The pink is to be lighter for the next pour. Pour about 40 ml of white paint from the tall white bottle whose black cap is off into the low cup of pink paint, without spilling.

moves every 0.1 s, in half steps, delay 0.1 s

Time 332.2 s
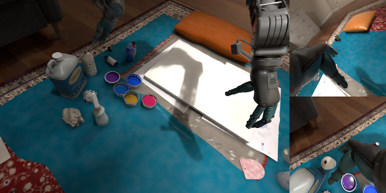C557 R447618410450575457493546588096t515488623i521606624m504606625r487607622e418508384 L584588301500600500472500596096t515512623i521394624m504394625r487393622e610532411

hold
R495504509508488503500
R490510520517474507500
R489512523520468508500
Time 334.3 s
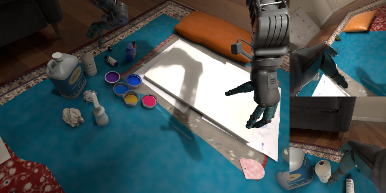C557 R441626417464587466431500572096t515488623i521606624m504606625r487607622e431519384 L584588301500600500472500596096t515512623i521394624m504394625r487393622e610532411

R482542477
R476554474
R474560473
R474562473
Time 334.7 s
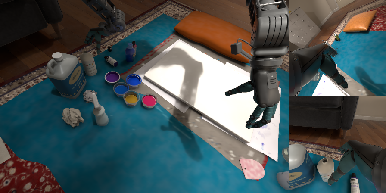C557 R437634413464586465431500572096t515488623i521606624m504606625r487607622e435521384 L584588301500600500472500596096t515512623i521394624m504394625r487393622e610532411

R474560475
R479554479
R483544484
R487534486
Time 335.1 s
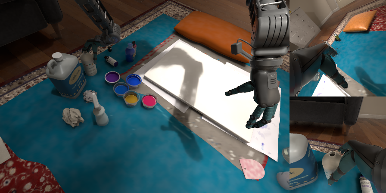C557 R432647408464586465431500572096t515488623i521606624m504606625r487607622e444526384 L584588301500600500472500596096t515512623i521394624m504394625r487393622e610532411

R489522492
R493514495
hold
hold
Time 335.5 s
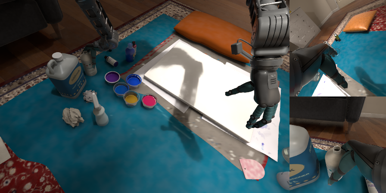C557 R430652405464587466431500572096t515488623i521606624m504606625r487607622e449528385 L584588301500600500472500596096t515512623i521394624m504394625r487393622e610532411

hold
Rt500505501i500495501m500494500r500494500
Rt500512501i500488501m500488500r500488500
Rt500512501i500486501m500488500r500488500
Rt500513500i500489500m500488500r500488500
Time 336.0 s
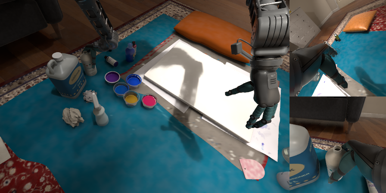C557 R430653405464587466431500572091t515494624i521599626m504600625r488600622e450528385 L584588301500600500472500596096t515512623i521394624m504394625r487393622e610532411

Rt500512500i500489500m500488500r500488500
Rt500512500i500489500m500488500r500488500
Rt500501500i500489500m500488500r500488500
Rt500509500i500496500m500498500r500497500
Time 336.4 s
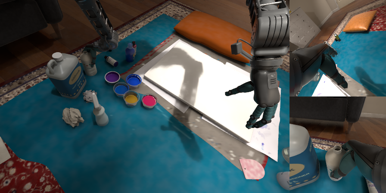C557 R429653405464587466431500572065t515506624i521586626m504586625r488584622e450528385 L584588301500600500472500596096t515512623i521394624m504394625r487393622e610532411

Rt502530497i500488499m500495499r500501500
Rt504549489i499479497m500491498
Rt504551486i499474496m500487497
Ri499470495m500483497r500499500
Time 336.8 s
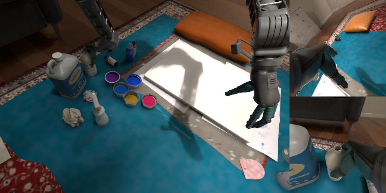C557 R430653405464587466431500572063t515509625i521586626m504586626r488581622e450528385 L584588301500600500472500596096t515512623i521394624m504394625r487393622e610532411

Rm501482496
hold
Rr500499500
R497498504
R496484502
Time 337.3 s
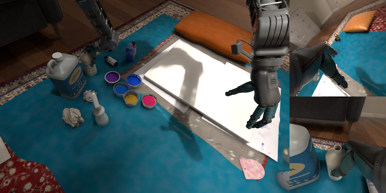C557 R430653405464587465431500572062t515510625i521586626m504587625r488580622e450528385 L584588301500600500472500596096t515512623i521394624m504394625r487393622e610532411

R498464501
R497434499
R497406499
R496392500
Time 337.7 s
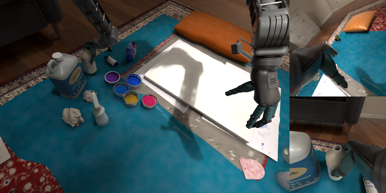C557 R430645406464587466431500572062t515510625i521586626m504587625r488580622e440524382 L585588301500600500472500596096t515512623i521394624m504394625r487393622e610532411

R497388499
R500388500
R503388501
R503388501
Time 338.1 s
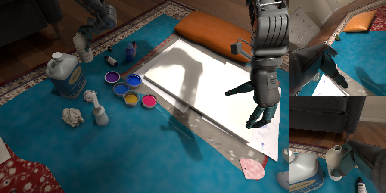C557 R429621405464587466431500572062t515510625i521586626m504587625r488580622e421511377 L584588301500600500472500596096t515512623i521394624m504394625r487393622e610532411

R500388500
R500388500
R503388496
R519396489498504496500
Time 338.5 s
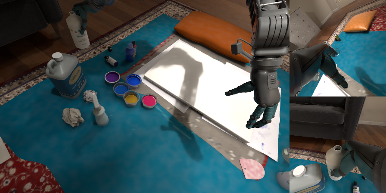C557 R430597405464587466431500572062t515510625i521586626m504587625r488580622e410498372 L584588301500600500472500596096t515512623i521394624m504394625r487393622e610532411

R540410476499508494500
R565442460502512490500
R586476447502516486500
R596496442501518484500
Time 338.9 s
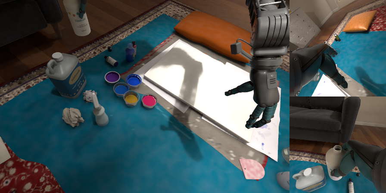C557 R438579401466589469435502576062t515510625i521586626m504587625r488580622e406490367 L584588301500600500472500596096t515512623i521394624m504394625r487393622e610532411

R597504444501518484500
R596508445501518484500
R595510443501518484500
R595512443498518483500
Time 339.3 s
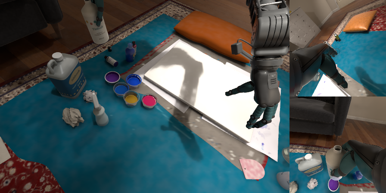C557 R459579389473593474447508584062t515510625i521586626m504587625r488580622e410497364 L584588301500600500472500596096t515512623i521394624m504394625r487393622e610532411

R595514443498518483500
R593516444498518483500
R594518446498518483500t505552482i499467493m500479496r500495500
R592520447497518484500
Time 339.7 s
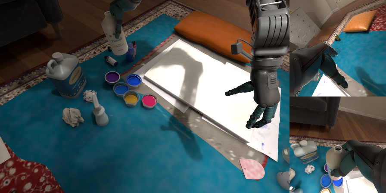C557 R480583377481595477461514591062t515510625i521586626m504587625r488580622e419507362 L584588301500600500472500596096t515512623i521394624m504394625r487393622e610532411

R594522446497518484500r500493499e552546497
R594524446497518484500i500466493r501493498
R592526447495518485500
R592526447494518483500
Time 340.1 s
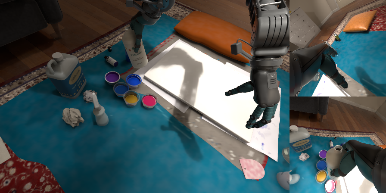C557 R500588365489597477475520595062t516510625i521586625m504586626r487577622e430517360 L584588301500600500472500596096t515512623i521394624m504394625r487393622e610533411

R590528447494518483500
R588532448494518483500
R587540449494516483500
R577556456491514482500
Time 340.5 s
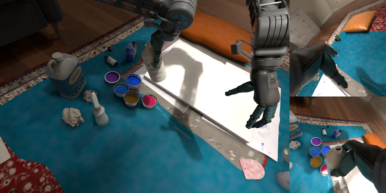C557 R520595354497597474491525596062t516509625i521586626m504586626r488577621e443524358 L584588301500600500472500596096t515512623i521394624m504394625r487393622e610533411

R561574466490512480500
R539592479490506478500
R520602490489502477500e518512523
R507608497489500477500e513510527
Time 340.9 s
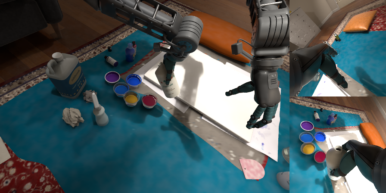C557 R535611345507595468503531595062t516509625i521586626m504586626r488577621e453528358 L585588301500600500472500596096t515512623i521394624m504394625r487393622e610533411

R504610500488500475500
R508602498486500471500
R508590498484498468500
R505566497483498464500
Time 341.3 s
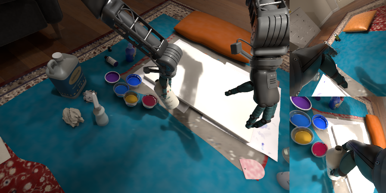C557 R537634344523589460510538592062t517510625i522586626m504586626r488577621e458530363 L584588301500600500472500596096t515512623i521394624m504394625r487393622e610533411

R502544499483500464500
R500526500483500468500
R500516500486498476500
R502508499491498482500
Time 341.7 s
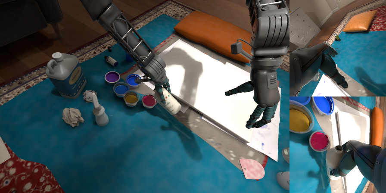C557 R540645343544575450521546587062t517510625i522586626m504586626r488577621e459531365 L584588301500600500472500596096t515512623i521394624m504394625r487393622e610533411

R501504497494500487500
hold
hold
hold
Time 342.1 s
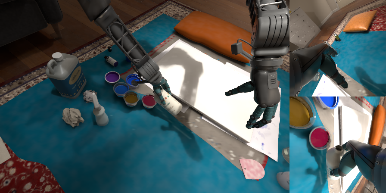C557 R540646343550568447525547584062t517510625i522586626m504586626r488576621e459531364 L584588301500600500472500596096t515512623i521394624m504394625r487393622e610533411

hold
hold
hold
hold
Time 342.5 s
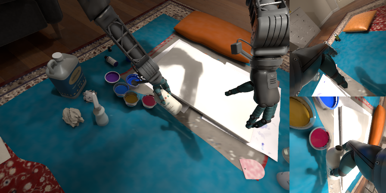C557 R540646343550568447525547585062t517510625i522586626m504586626r488576621e459531364 L584588301500600500472500596096t515512623i521394624m504394625r487393622e610533411

hold
hold
hold
hold
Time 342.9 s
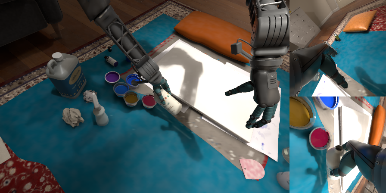C557 R540646343550568447525547585062t517510625i522586626m504586626r488576621e459531364 L584588301500600500472500596096t515512623i521394624m504394625r487393622e610533411

hold
hold
hold
hold
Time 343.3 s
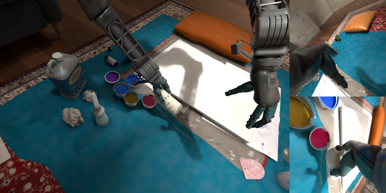C557 R540646343550568447525547585062t517510625i522586626m504586626r488576621e459531364 L584588301500600500472500596096t515512623i521394624m504394625r487393622e610533411

R500498500499500498500
hold
hold
hold
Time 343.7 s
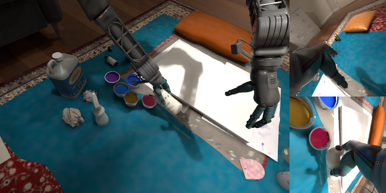C557 R540646343551568447525547584062t517510625i522586626m504586626r488576621e459531364 L584588301500600500472500596096t515512623i521394624m504394625r487393622e610533411

hold
hold
hold
hold
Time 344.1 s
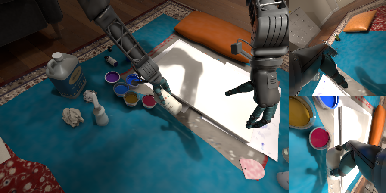C557 R540646343551568447525547584062t517510625i522586626m504586626r488576621e459531364 L584588301500600500472500596096t515512623i521394624m504394625r487393622e610533411

hold
hold
hold
hold
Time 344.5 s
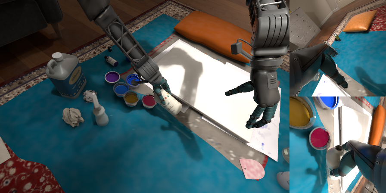C557 R540646343551568447525548584062t517510625i522586626m504586626r488576621e459531364 L584588301500600500472500596096t515512623i521394624m504394625r487393622e610533411

hold
hold
hold
hold
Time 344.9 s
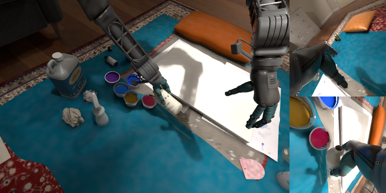C557 R540646343551568447525547584062t517510625i522586626m504586626r488576621e459531364 L584588301500600500472500596096t515512623i521394624m504394625r487393622e610533411

hold
hold
hold
hold
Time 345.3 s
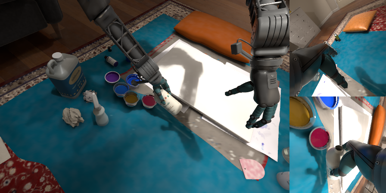C557 R540646343551568447525547584062t517510625i522586626m504586626r488576621e459531364 L584588301500600500472500596096t515512623i521394624m504394625r487393622e610533411

hold
hold
hold
hold
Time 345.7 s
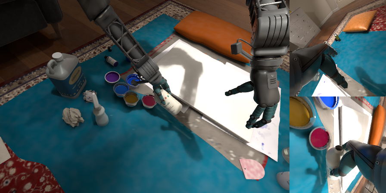C557 R540646343551568447525547584062t517510625i522586626m504586626r488576621e459531364 L584588301500600500472500596096t515512623i521394624m504394625r487393622e610533411

hold
R501498502e499496476
Re500492458
Re501490455
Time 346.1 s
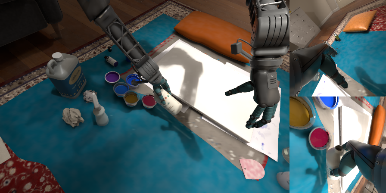C557 R540646343551568447525547584062t517510625i522586626m504586626r488576621e459530362 L584588301500600500472500596096t515512623i521394624m504394625r487393622e610532411

Re504494458
Re506492462
Re508494465
R499498503e508492470
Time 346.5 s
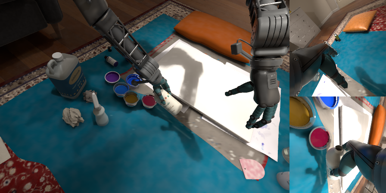C557 R540646343551568447525548584062t517510625i522586626m504586626r488576621e460528353 L584588301500600500472500596096t515512623i521394624m504394625r487393622e610532411

Re507494474
hold
Re507496483
R499502503498498496500
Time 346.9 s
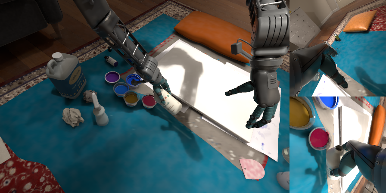C557 R540646343551568447525548584062t517510625i522586626m504586626r488576621e461527348 L584588301500600500472500596096t515512623i521394624m504394625r487393622e610532411

R500506504497498490500
R500508509495498485500
R500508509492496484500
R497508508494496487500
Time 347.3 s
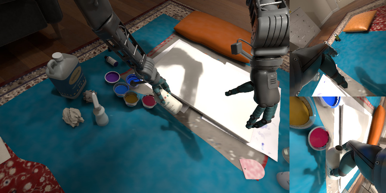C557 R540647344555563446527548583062t517510625i522586626m504586626r488576621e464526346 L584588301500600500472500596096t515512623i521394624m504394625r487393622e610532411

hold
hold
hold
hold
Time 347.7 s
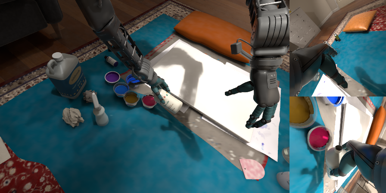C557 R540648345560559445528549583062t517510625i522586626m504586626r488576621e466527346 L584588301500600500472500596096t515512623i521394624m504394625r487393622e610532411

hold
hold
R500500500497500493500
R500502500494500487500
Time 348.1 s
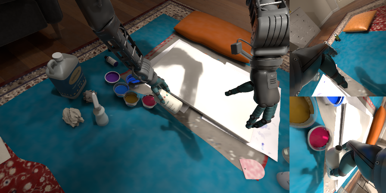C557 R540648345560559445528549583062t517510625i522586626m504586626r488576621e466527346 L584588301500600500472500596096t515512623i521394624m504394625r487393622e610532411

R500504500494500487500
R500500500495500489500
R500498500497500493500
hold
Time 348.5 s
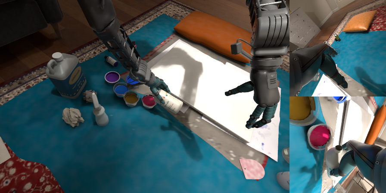C557 R541649344564551443532549581062t518510625i522586626m504586626r488576621e467528348 L584588301500600500472500596096t515512623i521394624m504394625r487393622e610532411

hold
hold
hold
R501498502499500498500
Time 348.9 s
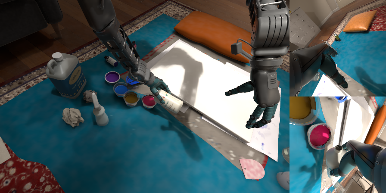C557 R541648344565550443533549581062t518510625i522586626m504586626r488576621e467528348 L584588301500600500472500596096t515512623i521394624m504394625r487393622e610532411

R500498500497500495500
R500498500497500493500
hold
hold
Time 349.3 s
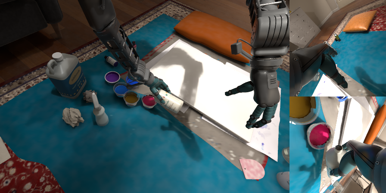C557 R541648344566548442534550580062t518510625i522586626m504586626r488576621e468528349 L584588301500600500472500596096t515512623i521394624m504394625r487393622e610532411

hold
hold
hold
R499500498
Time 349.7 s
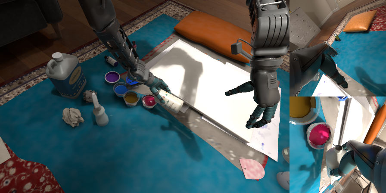C557 R541648344566547442534550580062t518510625i522586626m504586626r488576621e468528349 L584588301500600500472500596096t515512623i521394624m504394625r487393622e610532411

hold
hold
hold
hold
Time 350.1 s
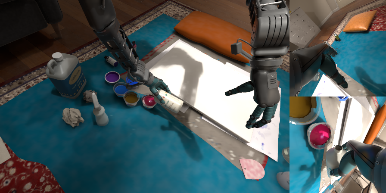C557 R541648344566547442534550580062t518510625i522586626m504586626r488576621e468528349 L584588301500600500472500596096t515512623i521394624m504394625r487393622e610532411

R502498499497500495500
R500498500495500489500
hold
hold
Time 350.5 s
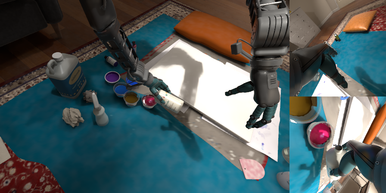C557 R541648344568544441536550579062t518510625i522586626m504586626r488576621e469529351 L584588301500600500472500596096t515512623i521394624m504394625r487393622e610532411

hold
hold
hold
R500498500498500496500
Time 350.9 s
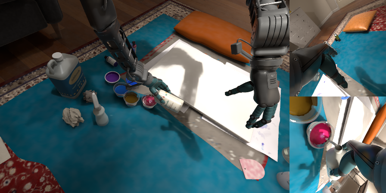C557 R541648344568543441537550579062t518510625i522586626m504586626r488576621e469529351 L584588301500600500472500596096t515512623i521394624m504394625r487393622e610532411

hold
hold
hold
hold
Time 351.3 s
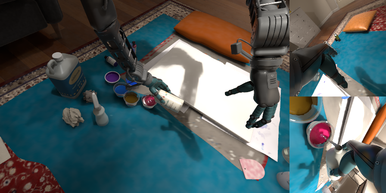C557 R541648344569542441537550578062t518510625i522586626m504586626r488576621e469529351 L584588301500600500472500596096t515512623i521394624m504394625r487393622e610532411

hold
hold
hold
hold
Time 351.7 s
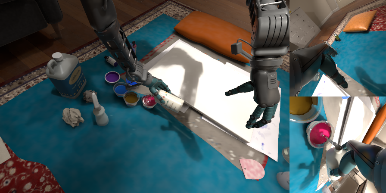C557 R541648344569542441537550578062t518510625i522586626m504586626r488576621e469529351 L584588301500600500472500596096t515512623i521394624m504394625r487393622e610532411

hold
hold
hold
R500500500499500498500
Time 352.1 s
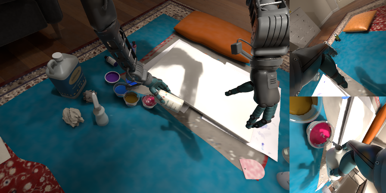C557 R541648344569542441537550578062t518510625i522586626m504586626r488576621e469529351 L584588301500600500472500596096t515512623i521394624m504394625r487393622e610532411

hold
hold
hold
hold
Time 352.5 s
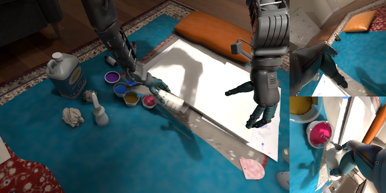C557 R541648344569541441538550578062t518510625i522586626m504586626r488576621e470529352 L584588301500600500472500596096t515512623i521394624m504394625r487393622e610532411

hold
R499498498497500499500
R499498498496500497500
hold
